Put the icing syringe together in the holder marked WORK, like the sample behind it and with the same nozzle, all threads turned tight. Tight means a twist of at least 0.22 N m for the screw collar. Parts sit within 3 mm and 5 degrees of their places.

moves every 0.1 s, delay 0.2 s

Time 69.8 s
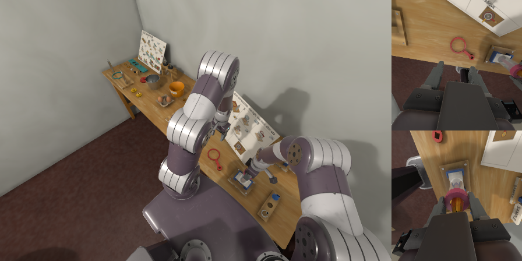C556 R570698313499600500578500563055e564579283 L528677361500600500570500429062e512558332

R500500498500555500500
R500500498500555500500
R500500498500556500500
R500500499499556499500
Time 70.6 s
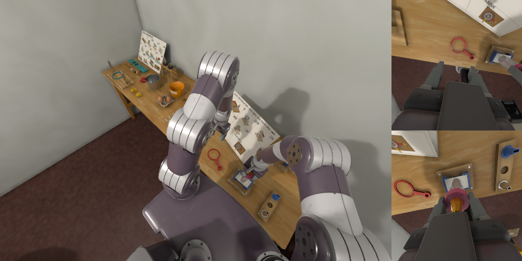C556 R570698313500600500558500419055e564579283 L528677361500600500570500429062e512558332

R499500498499552500500
R499500498499540500500
R499500498499525500500
R500500498499516501500
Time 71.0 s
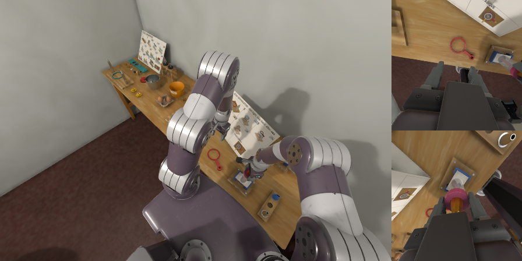C556 R570698313500600501485501401055e564579283 L527677361500600500570500429062e512558332

R500500498499512501500
R499500498499511500500
R499500498500511500500
R499500498500511501500
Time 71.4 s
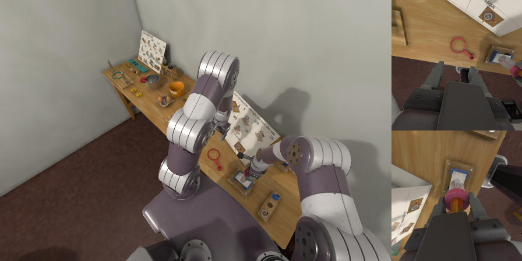C556 R570698313500600500462500407055e564579283 L527677361500600500570500429062e512558332

R500500498499510501500
R500500498499510501500
R499500498499511500500
R499500498499511500500
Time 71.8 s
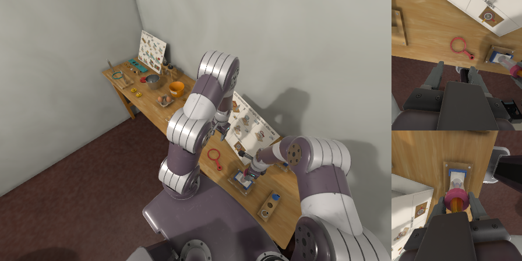C556 R570699313500600501449501414055e564579283 L527677361500600500570500429062e512558332

R499500498499510501500
R500500498499509501500
R500499499500497500500
hold
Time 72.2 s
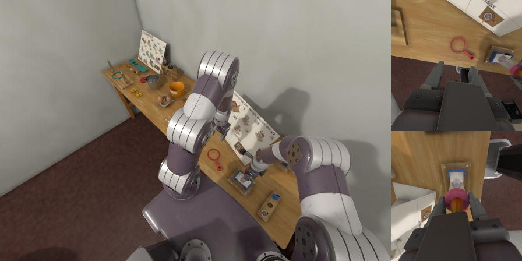C556 R570699313501600500437501423055e564579284 L527677361500600500570500429062e511558332

hold
hold
hold
R500499499500505500500
R500499499500509500500
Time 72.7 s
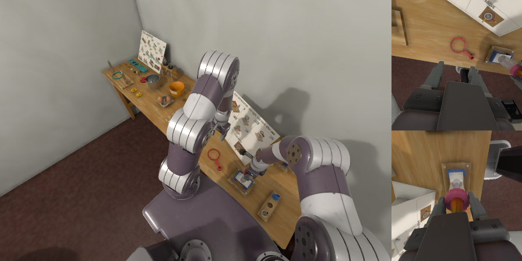C556 R570698313501600500439501420055e564579284 L527677361500600500570500429062e512558332

R500499498500507500500
hold
hold
hold
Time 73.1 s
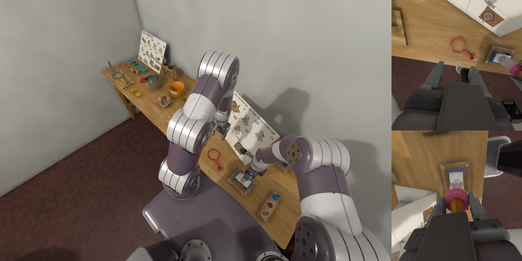C556 R570698313501600500434501425055e564579283 L527677361500600500570500429062e512558332

hold
hold
R500499497
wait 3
R500499498500502500525
hold
